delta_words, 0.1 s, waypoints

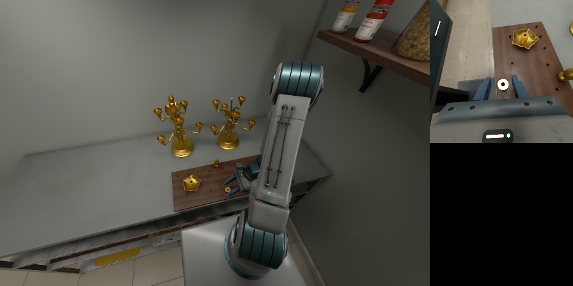R 63 700 336, -67 73 -14, -21 0 98, 46. Base. Camera 784, 0 75 66, 100 0 0

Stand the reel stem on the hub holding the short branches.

R down 28 away 4 tipaway 0 close 1 B500500500
